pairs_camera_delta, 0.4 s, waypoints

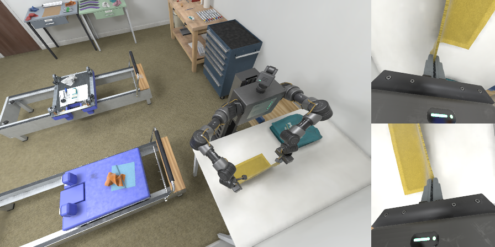R 354 413 1053, 53 40 75, 38 68 -63, 2. L 703 279 1149, 20 61 77, -38 -68 63, 3. Base. Camera 2081, -2 -54 -84

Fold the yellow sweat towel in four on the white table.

R: position x=+9 y=+34 z=+23 rotation rx=-2.7 ry=+0.8 rz=-0.5 grip=-2 | L: position x=+9 y=+30 z=+22 rotation rx=-3.3 ry=-0.3 rz=+0.4 grip=-3 | base forward=+0 left=+0 turn_left=+0.0
